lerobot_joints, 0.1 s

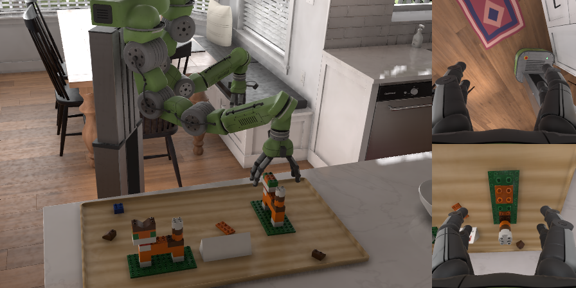R joints 16 13 56 48 108 161 67, 559 -334 159, 0 0 -100, 91 42 0, 126, tips 19 -71 147, 18 72 147, -18 72 147, -18 -72 147. L joints 40 -37 68 83 63 -151 113, 316 397 72, 0 0 -100, 0 -100 0, 126, tips 18 74 147, 18 -74 147, -18 -74 147, -18 74 147. Torso joints 821. Base. Camera 625 -1721 982, -17 87 -46, 98 20 3
{"right_j1.pos": 15.9, "right_j2.pos": 13.2, "right_j3.pos": 56.2, "right_j4.pos": 48.0, "right_j5.pos": 108.0, "right_j6.pos": 161.4, "right_j7.pos": 67.5, "right_grip.pos": 100, "right_thumb_x.pos": 18.7, "right_thumb_y.pos": -71.0, "right_thumb_z.pos": 147.0, "right_index_x.pos": 18.4, "right_index_y.pos": 71.6, "right_index_z.pos": 146.8, "right_middle_x.pos": -18.4, "right_middle_y.pos": 72.1, "right_middle_z.pos": 146.9, "right_ring_x.pos": -18.4, "right_ring_y.pos": -71.9, "right_ring_z.pos": 147.1, "left_j1.pos": 40.4, "left_j2.pos": -37.4, "left_j3.pos": 68.1, "left_j4.pos": 83.5, "left_j5.pos": 63.1, "left_j6.pos": -151.5, "left_j7.pos": 112.7, "left_grip.pos": 100, "left_thumb_x.pos": 18.4, "left_thumb_y.pos": 74.0, "left_thumb_z.pos": 146.6, "left_index_x.pos": 18.4, "left_index_y.pos": -74.1, "left_index_z.pos": 146.5, "left_middle_x.pos": -18.4, "left_middle_y.pos": -74.1, "left_middle_z.pos": 146.5, "left_ring_x.pos": -18.4, "left_ring_y.pos": 74.1, "left_ring_z.pos": 146.5, "t1.pos": 821.1, "forward.pos": 0.0, "left.pos": 0.0, "turn_left.pos": 0.0}

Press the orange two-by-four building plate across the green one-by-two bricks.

{"right_j1.pos": 16.2, "right_j2.pos": 12.5, "right_j3.pos": 58.5, "right_j4.pos": 46.6, "right_j5.pos": 107.1, "right_j6.pos": 162.3, "right_j7.pos": 66.1, "right_grip.pos": 84, "right_thumb_x.pos": 18.7, "right_thumb_y.pos": -60.2, "right_thumb_z.pos": 147.0, "right_index_x.pos": 18.4, "right_index_y.pos": 59.8, "right_index_z.pos": 146.8, "right_middle_x.pos": -18.4, "right_middle_y.pos": 60.2, "right_middle_z.pos": 146.9, "right_ring_x.pos": -18.4, "right_ring_y.pos": -60.7, "right_ring_z.pos": 147.1, "left_j1.pos": 40.4, "left_j2.pos": -37.5, "left_j3.pos": 68.1, "left_j4.pos": 83.5, "left_j5.pos": 63.1, "left_j6.pos": -151.5, "left_j7.pos": 112.6, "left_grip.pos": 100, "left_thumb_x.pos": 18.4, "left_thumb_y.pos": 74.0, "left_thumb_z.pos": 146.6, "left_index_x.pos": 18.4, "left_index_y.pos": -74.1, "left_index_z.pos": 146.5, "left_middle_x.pos": -18.4, "left_middle_y.pos": -74.1, "left_middle_z.pos": 146.5, "left_ring_x.pos": -18.4, "left_ring_y.pos": 74.1, "left_ring_z.pos": 146.5, "t1.pos": 821.1, "forward.pos": 0.0, "left.pos": 0.0, "turn_left.pos": 0.0}
